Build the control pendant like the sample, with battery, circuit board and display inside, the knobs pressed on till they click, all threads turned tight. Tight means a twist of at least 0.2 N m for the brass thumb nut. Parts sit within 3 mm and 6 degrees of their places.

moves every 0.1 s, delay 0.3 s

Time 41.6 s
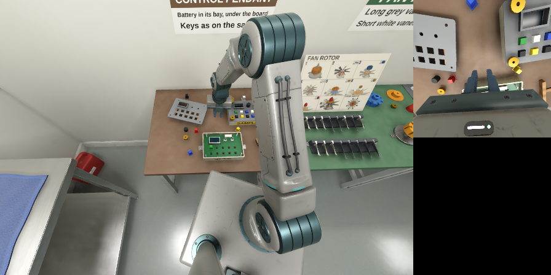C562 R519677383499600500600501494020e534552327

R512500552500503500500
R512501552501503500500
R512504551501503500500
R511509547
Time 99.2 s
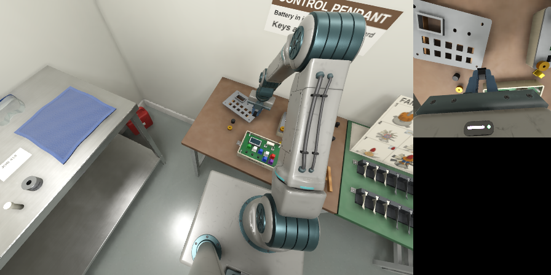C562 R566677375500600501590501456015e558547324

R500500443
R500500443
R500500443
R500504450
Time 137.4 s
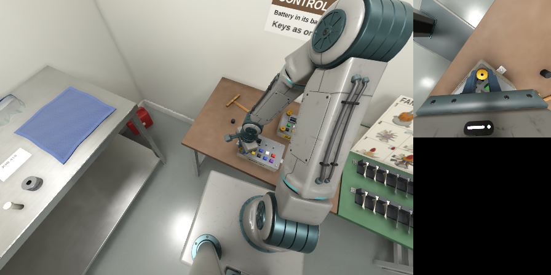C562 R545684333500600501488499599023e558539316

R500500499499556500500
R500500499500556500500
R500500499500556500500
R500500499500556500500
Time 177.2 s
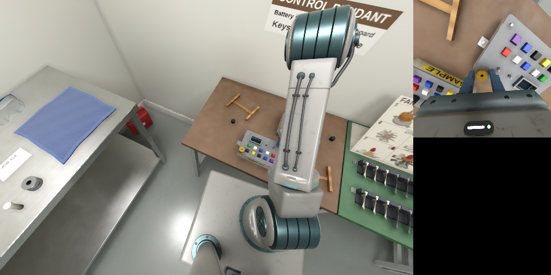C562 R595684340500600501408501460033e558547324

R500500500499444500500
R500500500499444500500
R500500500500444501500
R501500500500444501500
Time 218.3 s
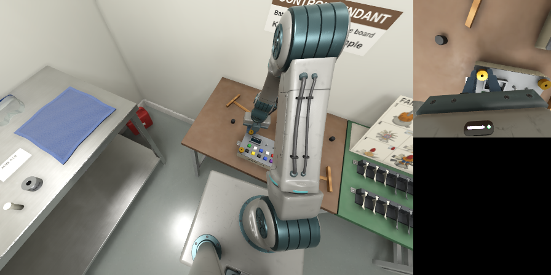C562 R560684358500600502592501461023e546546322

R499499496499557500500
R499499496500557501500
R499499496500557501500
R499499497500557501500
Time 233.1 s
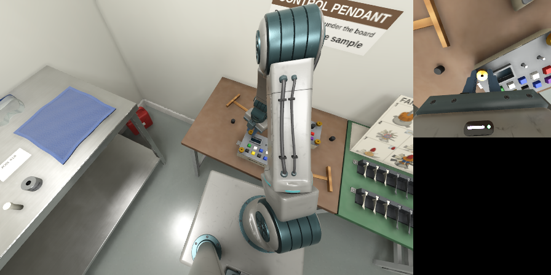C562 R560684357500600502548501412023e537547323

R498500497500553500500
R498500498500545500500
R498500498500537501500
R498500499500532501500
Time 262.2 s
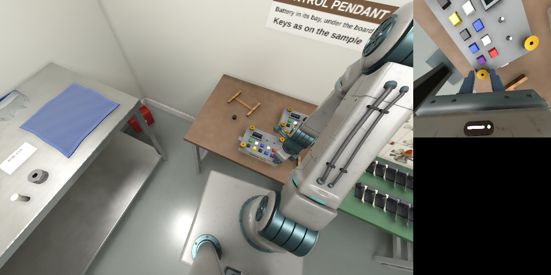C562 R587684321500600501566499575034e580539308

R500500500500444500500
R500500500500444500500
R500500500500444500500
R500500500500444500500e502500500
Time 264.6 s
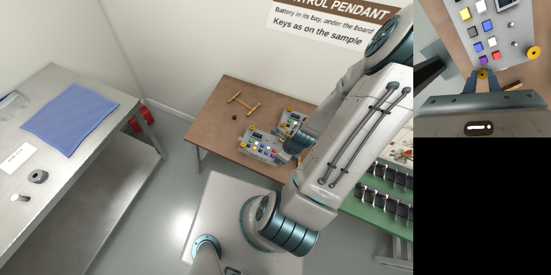C562 R587684321500600501581500559023e580539308

R499500499500556500500e491500505
R499500499500556500500
R499500499500558500500
R499500499500558500500
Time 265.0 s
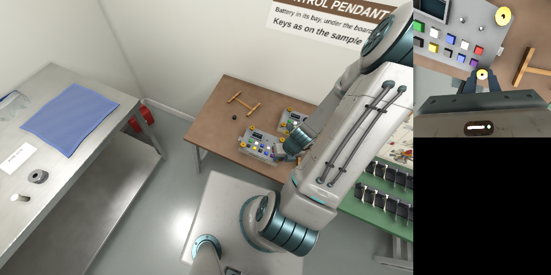C562 R587684321500600501598500483023e578539309

R499500499500556500500
R499500499500556500500
R499500499500556501500
R499500499500556501500
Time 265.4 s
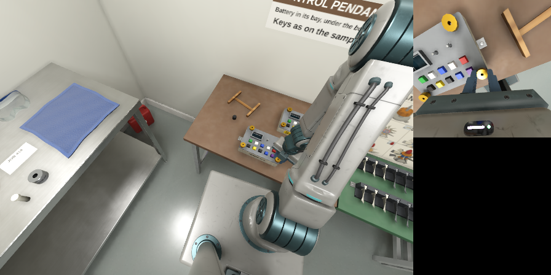C562 R587684321501600501553501415023e574539311

R499500500500556500500
R499500500500556500500
R499500500500557500500
R499500500500557500500
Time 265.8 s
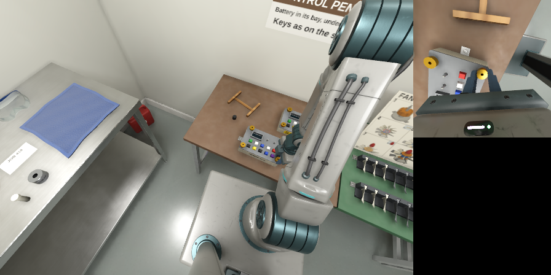C562 R587684321500600501474501403023e566540315

R499500500500556500500
R499500500500556500500
R499500500500556500500
R499500500500556500500
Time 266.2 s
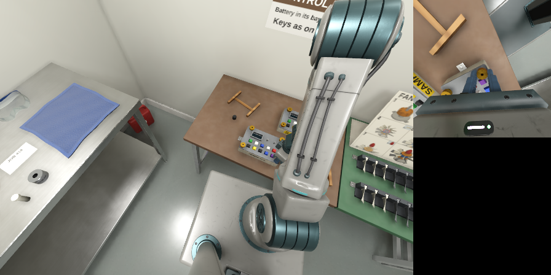C562 R587684321500600501411501454023e560542318

R499500500501557500500
R499500500501553500500e491503503
R499500500500534500500
hold
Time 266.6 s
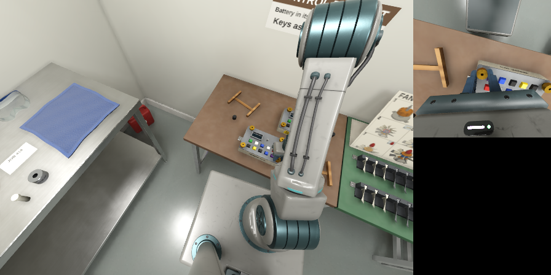C562 R587685321500600501406500533023e556543320

hold
hold
R499500500500477500510
R499500500500454500500
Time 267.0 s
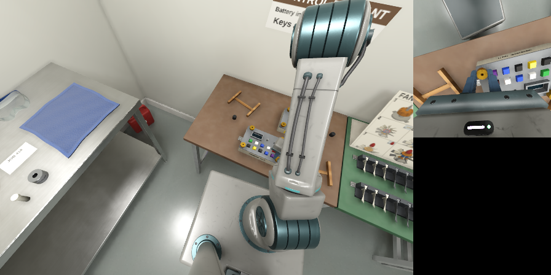C562 R586684321501600501420500560023e554544321

R500500499500443500500
R501500499499443500500
R501500500499443500500
R500500501500443500500e509497496
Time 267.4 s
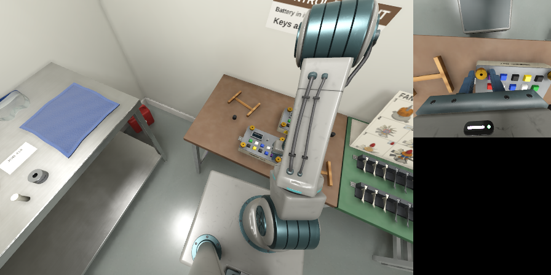C562 R586684321501600501401500512033e557543320

R500500500500444501500
R500500499500444500500
R501499500500443500500
R501499499500443500500
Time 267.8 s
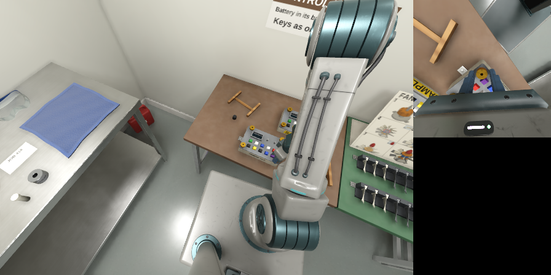C562 R586684321500600501424501435033e561542318

R500500500500443500500
R500500500500444500500
R500500500499444500500
R500500500499444500500
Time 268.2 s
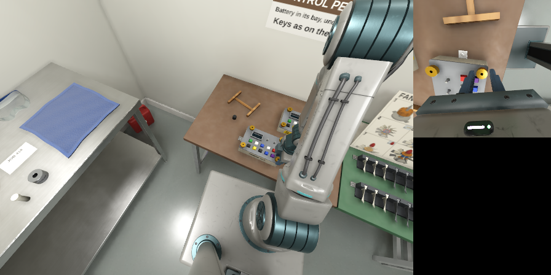C562 R587684321500600501496501400033e568540314

R499500500500443500500
R500500500500444500500
R501500500500444500500
R500500500500444500500
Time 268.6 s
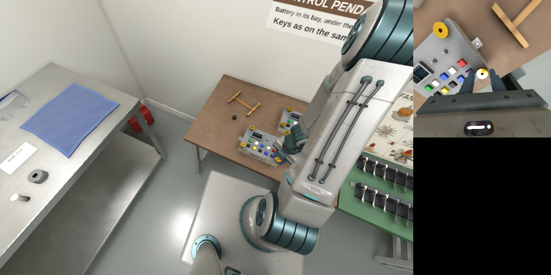C562 R587684321501600501570500429033e574539311

R500500500500444500500
R500500499500444500500
R500500500500444500500
R500500500499444500500
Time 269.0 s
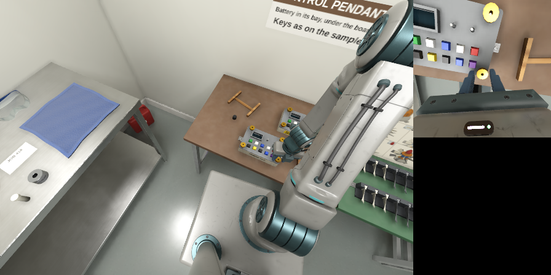C562 R587684321500600501600500503033e578539309

R500500500500444500500
R500500500500444500500
R501499500500444500500
R500499500500444500500
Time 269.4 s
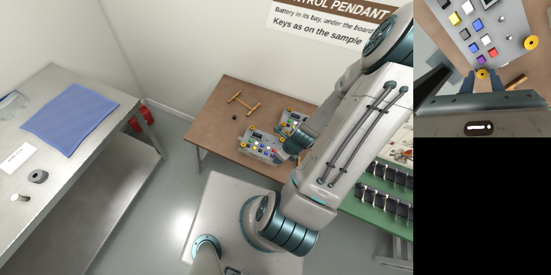C562 R587684321500600501566499575033e580539308

R500500500500444500500
R500500500500444500500
R500500500500444500500
R500500500500444500500e501500500
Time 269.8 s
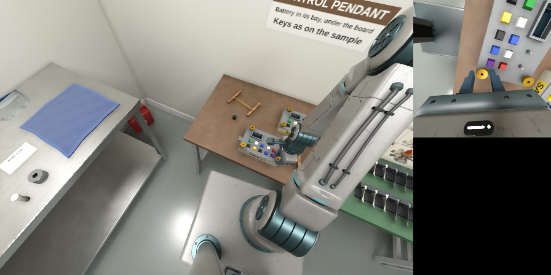C562 R587684321500600501490499600033e581539307

R500500499500444500500
R500500500500447500500
R500500500500466500500
hold
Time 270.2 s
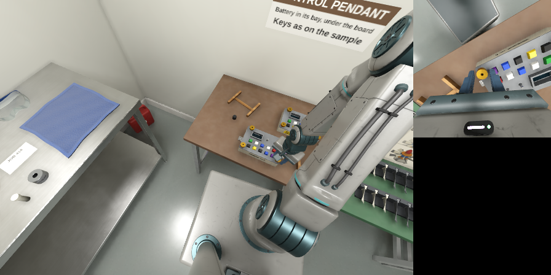C562 R587684321500600501421500561033e582539307

R500500500
hold
hold
hold
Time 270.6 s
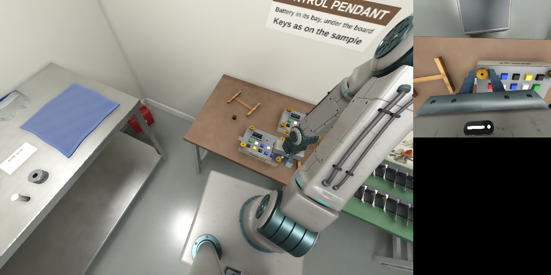C562 R587684321500600501406500534033e583539306

R500500500500522500482
R500500500500544500500
R500500500500554500500
R500500500500555500500
R500500500500555500500
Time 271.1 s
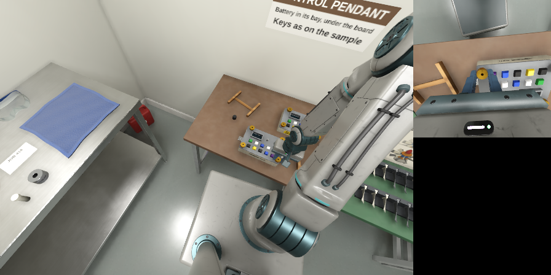C562 R587684321500600501421500561024e583539306

R500500500500554500500
R500500500500554500490
R500500500500554500500
R500500500500554500500
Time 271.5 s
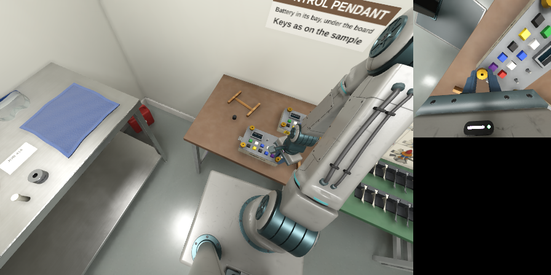C562 R587684321500600501488499599023e581539307

R500500499500554500500
R500500499500554500500
R500500499500555500500
R500500499500555500500
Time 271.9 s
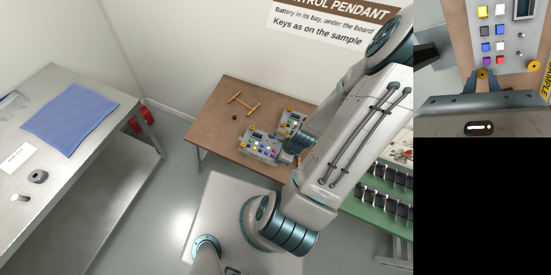C562 R587684321500600501563499578023e580539308

R500500499499554500500
R500500499499554500500
R500500499500554500500
R499500499500554500500e491500505
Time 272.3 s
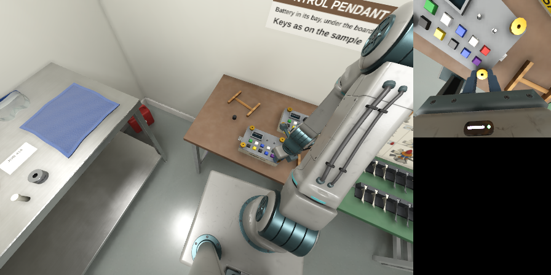C562 R587684321500600501600500510023e578539309

R499500499500554500500
R499500499500554500500
R499500499500554500500
R499500499500554500500e481502509
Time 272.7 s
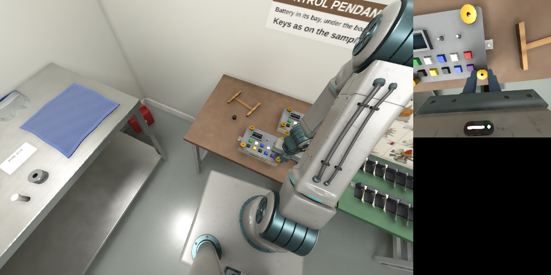C562 R587684321501600501577500436023e575539311

R499500499500554500500
R499500499500555500500
R499500499500555500500
R499500499501554500500
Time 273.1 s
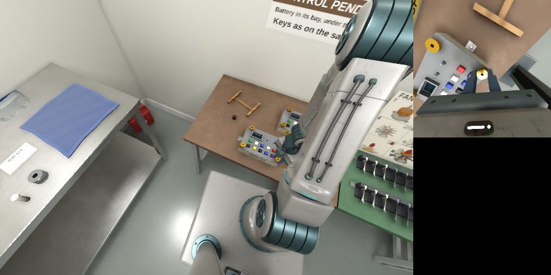C562 R587684321501600501508501400023e568540314

R499500500501552500500
R499500500500544500500
R499500500500536500500
R499500500500531500500
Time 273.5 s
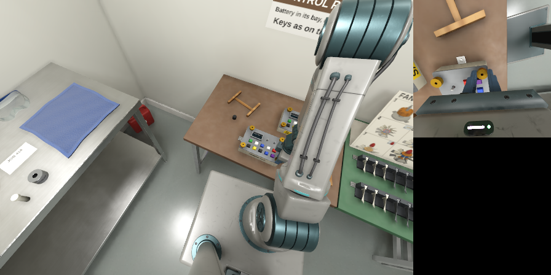C562 R587684321501600501435501424023e562541317

R499500500500530500500
R499500500500530500500
R499500500500530500500
R499500500500530500500
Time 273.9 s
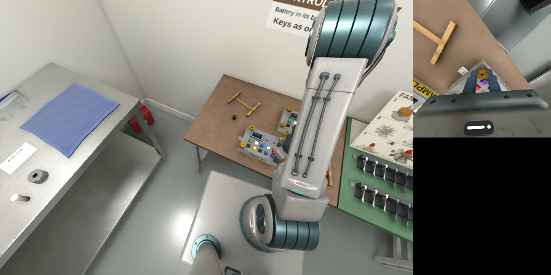C562 R587684321501600501407501463023e559542319

R499500500500530500500
R499500500501530500500
R499500500501530500500e494502503
R499500500500530500500
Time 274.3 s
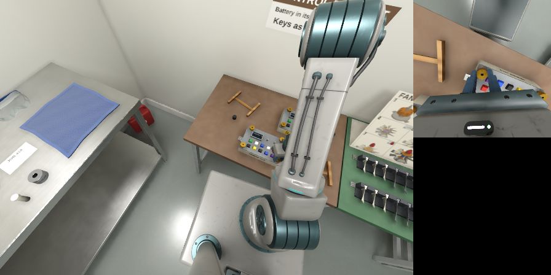C562 R586684321500600500400500507023e557543320

R500500500500492500500
R500500500500480500500
hold
hold
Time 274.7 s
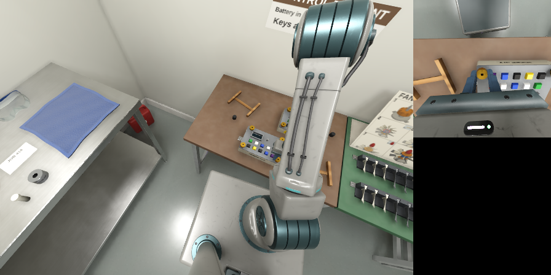C562 R587684321501600501405501531023e556543320

hold
R500500500500510500500
R500500500500520500500
R500500500500523500500
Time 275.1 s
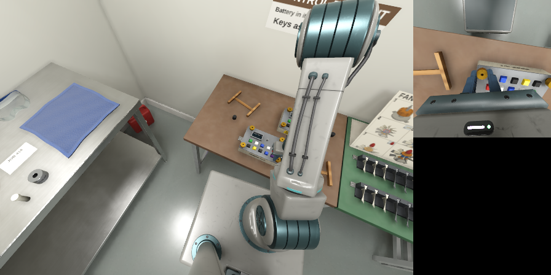C562 R587684321501600501402500522023e556543320

R500500500500519500500
R500500500500511500500
hold
hold
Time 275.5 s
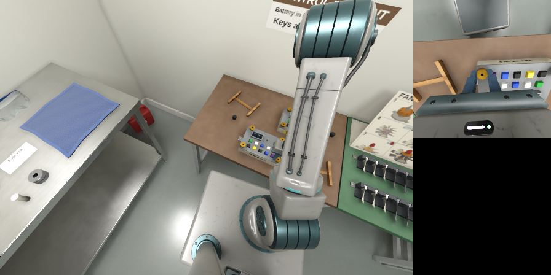C562 R587684321501600501411500546024e555544321

R500500500500502500510
R500500500500502500509
hold
hold
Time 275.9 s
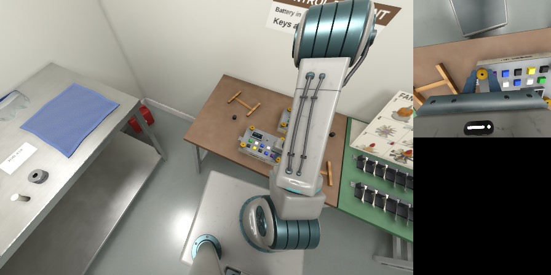C562 R587684321501600501413500549034e555544321

hold
hold
R499488501500498500500
R497476504500495500500
R490473514500487500500
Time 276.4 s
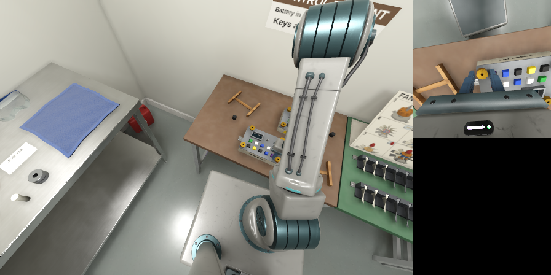C562 R587684321501600501413500550033e555544321

R482479526500479500500
R477489536500474500500
R475497539500473500500
R474502539500474500500
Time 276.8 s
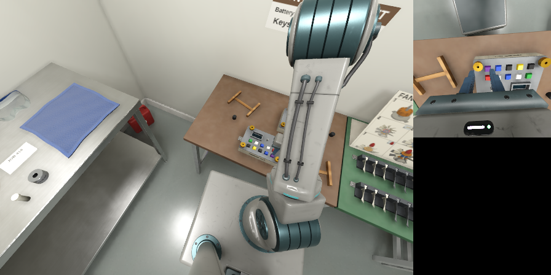C562 R582675327500600501406500534033e546537314

R474503539500474500500
R474503539500473500500
R474503540500473500500
R474503539500474500500
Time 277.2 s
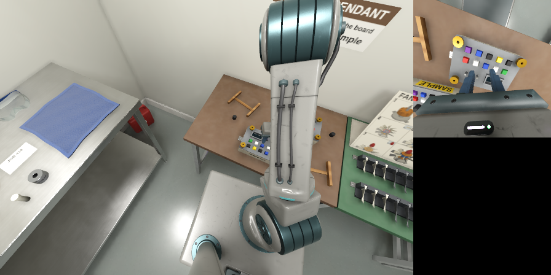C562 R572675343500600501400500496033e536540315

R474502539500474500500
R474502539500474501500
R474503539500474501500
R474503540500474500500
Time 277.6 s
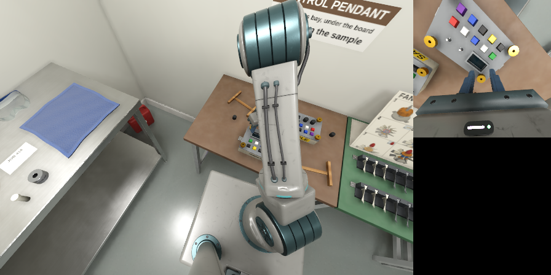C562 R560676359501600501409501458033e529545319

R474503539501473500500
R474506538500473501500
R477510536500475501500
R484518526500481500500
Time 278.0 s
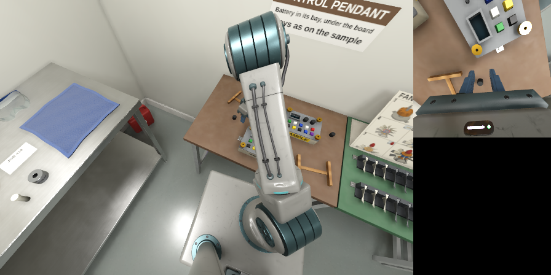C562 R549677376500600501432500427033e525552323

R491525513501488500500
R497525505
R500519501
R500510500500500500500
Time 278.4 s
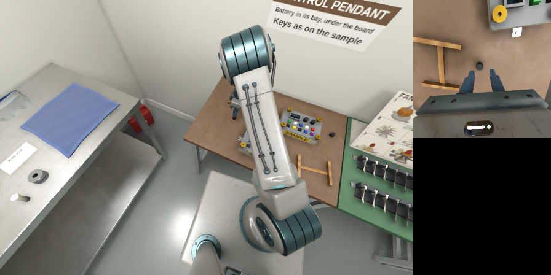C562 R542684387500600500455500411033e524560330

hold
R500500500
hold
R501501500500500500505
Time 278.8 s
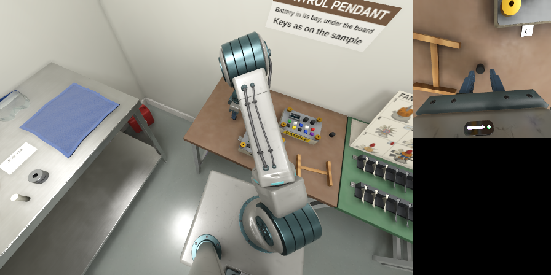C562 R542689387500600500456500410033e525564332

R502507500500501500500
R502514501
R502515502500501500500
R502511502501501500500
R502505500
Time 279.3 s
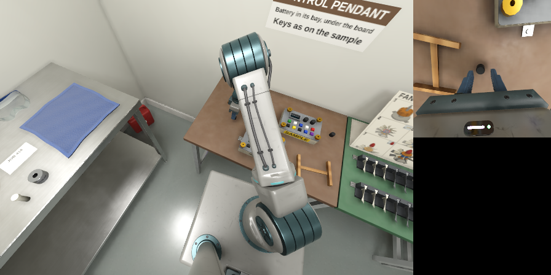C562 R542691387500600500456500410038e525566334

hold
hold
hold
R500500500500500500462
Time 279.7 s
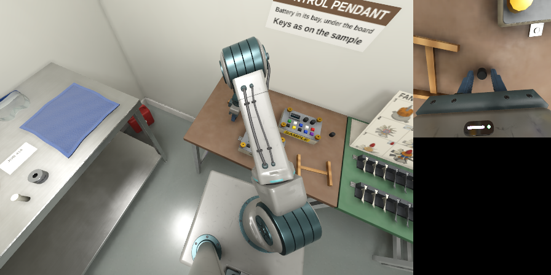C562 R543695388500600501455501411038e526568335

hold
hold
hold
hold
hold
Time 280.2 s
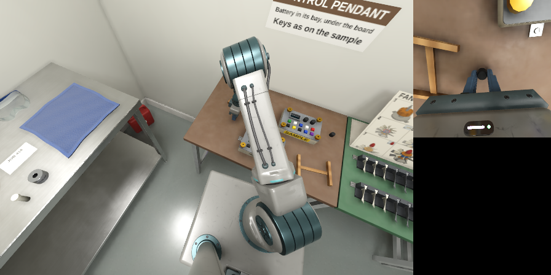C562 R543695388500600501455501411021e526568335

R500487500
R501473499
R507460493
R515459484
R525471472
R534486462
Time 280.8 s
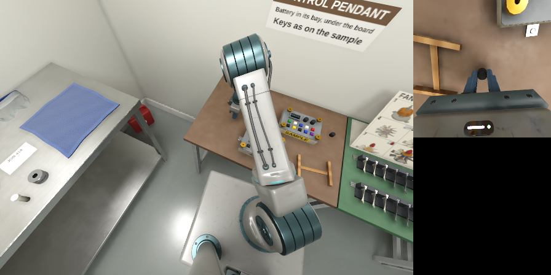C562 R543688387500600501455501411021e526561331

R539497458499499500500
R540499457
R539500457
R538500458
